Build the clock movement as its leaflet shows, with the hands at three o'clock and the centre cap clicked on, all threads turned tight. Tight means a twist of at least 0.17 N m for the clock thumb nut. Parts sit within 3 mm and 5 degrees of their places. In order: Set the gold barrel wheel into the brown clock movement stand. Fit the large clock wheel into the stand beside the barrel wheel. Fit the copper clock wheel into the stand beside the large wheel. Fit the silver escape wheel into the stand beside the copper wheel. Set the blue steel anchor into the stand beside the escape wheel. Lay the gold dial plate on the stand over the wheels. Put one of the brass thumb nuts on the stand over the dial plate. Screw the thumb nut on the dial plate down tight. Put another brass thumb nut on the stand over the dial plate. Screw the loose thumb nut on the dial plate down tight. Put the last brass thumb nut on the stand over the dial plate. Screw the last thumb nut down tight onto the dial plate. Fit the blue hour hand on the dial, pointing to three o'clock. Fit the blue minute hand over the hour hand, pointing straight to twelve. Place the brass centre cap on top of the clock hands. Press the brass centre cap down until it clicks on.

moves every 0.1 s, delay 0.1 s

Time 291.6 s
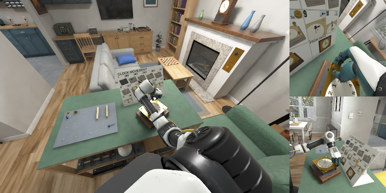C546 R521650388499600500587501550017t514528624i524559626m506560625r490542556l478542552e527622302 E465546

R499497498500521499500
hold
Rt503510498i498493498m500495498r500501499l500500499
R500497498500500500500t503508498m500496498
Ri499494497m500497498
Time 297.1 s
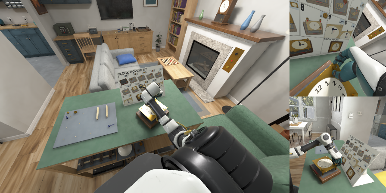C546 R521650388499600500562501579017t514528624i524560625m506560625r490541557l478541552e534625298 E465546

R499498498500564499500
R499497498500549499500
R499497499500527498500
hold
hold
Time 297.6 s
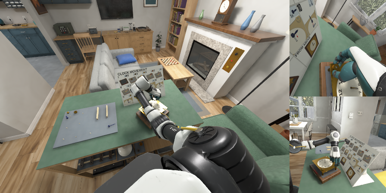C546 R521650387500600500599500512017t513528624i524560625m506560625r490543556l478542551e520617308 E465546

R500497499500500500500
Rt503509498i498495498m500495498
hold
hold
R499498499500499500500t502507499i499496499m500496499
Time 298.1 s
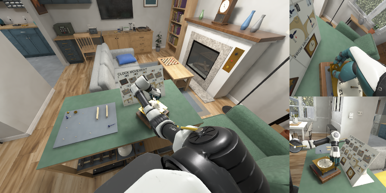C546 R521650387500600500599500512017t514528624i524560625m506560625r490543556l478542551e519617309 E465546

R499498498500495500500t501503500i500498500m500499500
R499498499500476500500t500499500i500501500m500501500
R499498499500457500500t500497500i500503500m500503500
R500498498500446500500t500495499i500505499m500505499
R500498498500443500500t500495499i500507499m500507499r500498504l501498504
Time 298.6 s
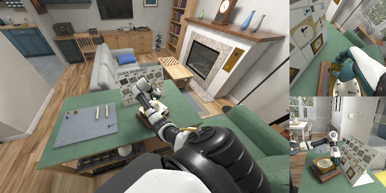C546 R521650387500600500587500550022t514526625i524563625m506563626r490543556l478542551e529623300 E465546

R500498498500443500500t501499500i500505500r500499504l500499503
R499499498500446501500m500503500r500498507l501498506
R498499498500465501500r500500504l500499503
R498498498500486501500r500500504l500500503
R498498499r500500502l500500502
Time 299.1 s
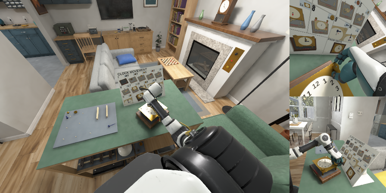C546 R520650387500600500524500597030t514524624i524569625m506569625r490541563l478539556e548625294 E465546

Rr500500502
hold
Rr500499501l501500501
Rr500499501
R501500500
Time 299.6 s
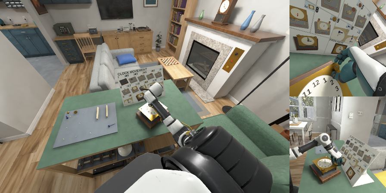C546 R520649387500600500523500597030t515524624i524569625m506569625r490541565l479540559e549625294 E465546

R501500500r500500501l500499501
hold
hold
R500498499501501500500t500505500i500495500m500496500
R500498499501502500500
R499498499500502500500t500505500i500495500m500496500
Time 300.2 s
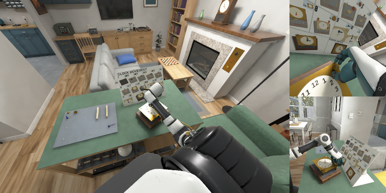C546 R521650388500600500524500597029t515525624i524568625m506569625r490540566l479539560e550624294 E465546

R499498500500503500500t501500500i500495500m500496500
Rt500499500i500495500m500496500
R499499500500506499500i500495500m500496500
R500499499500523500500i500501500m500495500
R500499499500542500500
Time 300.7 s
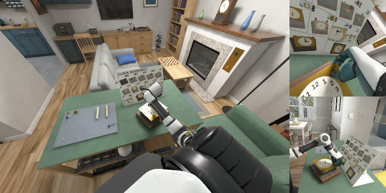C546 R521650388500600500532500595021t514526625i524561626m506561625r490540566l479539560e544625295 E465546

R499499499500553500500m500495500
R498499499500556499500t501506499i499496499m500500499
R499499499500555499500t502512497i499492498m500497498r500500498l500501498
R500499499500552499500t502517496i499490498m500494497r500500497l501500497
R500498499500534499500t503516496i499492498m500492496l501501497
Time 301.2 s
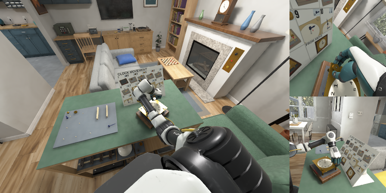C546 R521650388500600500595500532018t513527624i524560625m506560625r490540565l478539559e522619306 E465546

Rt504515496r500500497l501501497
R501498499500503500500t505515496r500500497
Rl500500498
Rr500500497l500500498
hold
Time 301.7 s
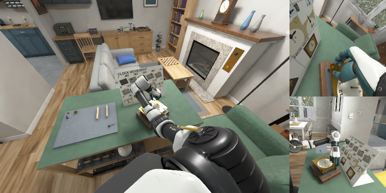C546 R521650387500600500599500511017t513528624i524559625m506560625r490540561l479540555e520616309 E465546

Rt503511498i499495499m500494498
R500498499500499500500t501504499i500498499m500498499r500500501
R499498499500494500500t500499500i500501500m500501500l500500501
R499499499500474500500t500497500i500503500m500503500
R499499499500452500500t500495500i500505500m500505500
R500499498500440500500t501495500i500509500m500508500r500500502l500500502
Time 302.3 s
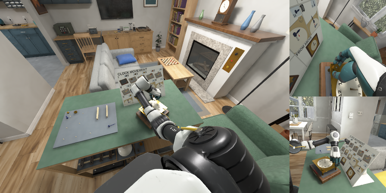C546 R521650388500600500594500534022t513525624i524561626m506562625r490540560l479540554e526621303 E465546

R500499498500436500500t501496500i500507500l500500503
R500499498500436500500t502497500m500504500r500500502
R499499498500437500500t501499500r500500502
R499498498500438500500t501500500r500500502l500500502
R498498498500441501500r500500502
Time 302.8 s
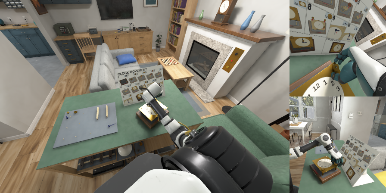C546 R521650388501600499523500597034t515521624i524569626m506569625r490540563l478540557e549624295 E465546

R498498498500445501500t500501500r500500502
R498498498500449501500t500503500l501499501
R499498499500452501500t499503500
R499498499499455501500
R500498499499456501500t499502500
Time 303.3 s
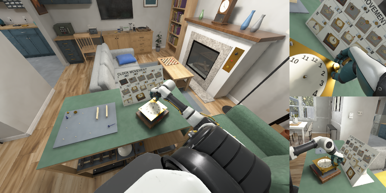C546 R520650387502600500429501570031t515524624i524569626m506569625r490540566l479539559e575607302 E465546

R500498500499455501500t500501500
R500499500499454501500
R499499498499453501500i499496499
R500499496499451500500i500493499
R501499495499449499500i501490498
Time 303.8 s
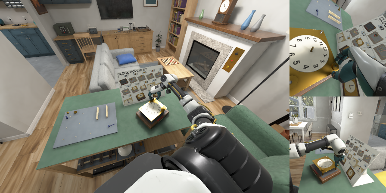C546 R520650388500600501400500498033t515525624i522576626m506569625r491540566l479539559e561603315 E465546

R502498492498452499500i501488498
R503498490498469499500i502486498
R504498491498487499500i503489498
Ri503492498
R504498494i503497499
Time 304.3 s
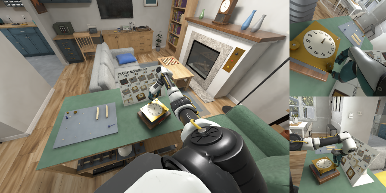C546 R521650387499600501414500448028t515525624i522566625m506569625r491540566l479539559e547599323 E465546

Ri501504501
Ri500506502
hold
Ri500503501
R504498496t500505500i500495500m500495500
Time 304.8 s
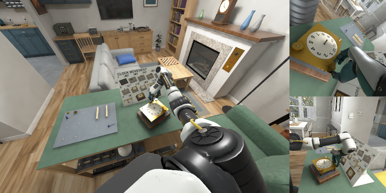C546 R520650387500600500415500447029t515525624i524567625m506569625r491540566l479539559e545599324 E465546

R511498492i500495500
R513498491t500505500i500494500m500495500
R508498493t501499500i500495500m500495500
R502498496500501500500i500499500m500495500
Rm500498500
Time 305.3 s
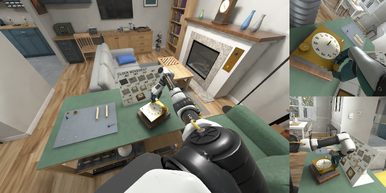C546 R524650385500600500415500448021t514528625i524563626m506564625r491540566l479539559e550600322 E465546

R500499499500506500500t501509498i499495498m500497498
R500499499500516500500t502517496i499491498m499494497r500500497l500500498
R501499498500526500500t502517495i499491497
R501498498501532500500t502518495i498491497m499493497l501500497
R500498498501536500500t503519494i498490496m500492496r500500497
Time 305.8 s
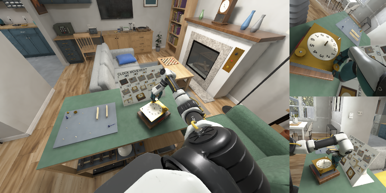C546 R524650385500600500404500471017t514529624i525561625m506562625r491540563l479539558e562602316 E465546

R499498498500538500500t504520494i497489496m500490496l501501497
R499498499500540500500r500500497
R499498499501541500500r499500497l500500498
R499498498501535501500m500491496l500500498
R499498498501520501500r500501497l500500498
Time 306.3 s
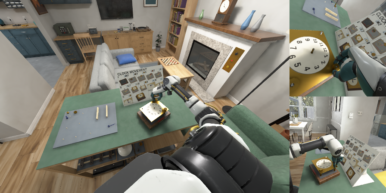C546 R524650385501600500405501531017t514530624i524561625m506561625r491540560l479540554e577601306 E465546

hold
Rl500501498
Rt504518495i499490497m500492497r499501499
R499498499500501500500t503516495i499491497m500493497r499501499
R499498499500508500500t504524491i498487495m499489495r499502499l500501499
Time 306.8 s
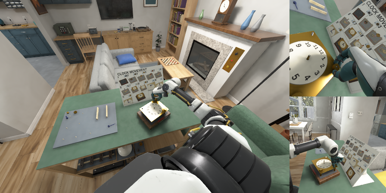C546 R524650385500600500412500548017t514530624i524561625m506562625r490541556l479541551e581601303 E465546

R499498499500516500500t505529488i497484494m499486493
R499498498500524500500t504526490i497486495m499488494
R499498499500528500500t505529488i497484494m500487494
R499498499500521500500t506532486i496482493m500485493
Rt506533485i496481492m500484492
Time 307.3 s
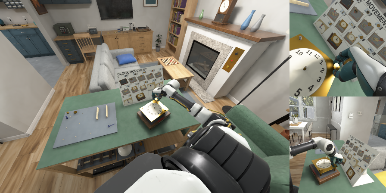C546 R524650385500600500435500576015t513531624i525561625m505562625r490543556l478542551e581604298 E465546

hold
Rt507533485
hold
R499498499500504499500t507531487i496482493m500486493
R499498499500512499500t505523492i497486495m500489496
R499498499500521500500
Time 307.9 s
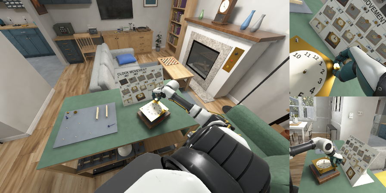C546 R524650385500600500439500579016t514531624i524561625m505561625r490543556l478542551e580606297 E465546

R499498499501527500500
R499498499501525500500t504527489i497483494m501488494
R499498499500515500500t505530487i497482493m500486493
Rt505533485i497480492m500485492
hold
